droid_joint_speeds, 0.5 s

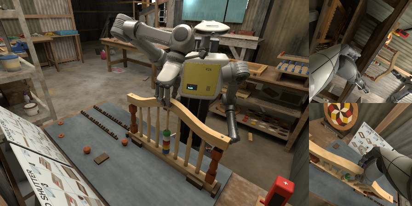R joints 122 60 -93 114 97 -87 103, 602 -138 1088, -14 7 -99, 87 -46 -16, 23, tips 15 30 134, 25 69 136, 7 68 135, -11 67 131. L joints -40 10 -5 101 143 -62 18, 260 138 634, 32 -56 77, -84 22 50, 104, tips 9 10 133, 25 -112 135, 6 -113 135, -11 -113 131. Torso joints 570. Base. Camera 1168 -89 1395, -85 -17 -49, -20 98 2

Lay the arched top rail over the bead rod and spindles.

[0.00, 0.00, -0.05, 0.03, -0.03, 0.05, 0.03, 0.92, 0.000, 0.000, 0.000, 0.000, 0.000, 0.000, 0.000, 0.000, 0.000, 0.000, 0.000, 0.000, 0.00, 0.00, 0.00, 0.00, 0.00, 0.00, 0.00, 0.00, 0.000, 0.000, 0.000, 0.000, 0.000, 0.000, 0.000, 0.000, 0.000, 0.000, 0.000, 0.000, 0.000, 0.000, 0.000, 0.000]
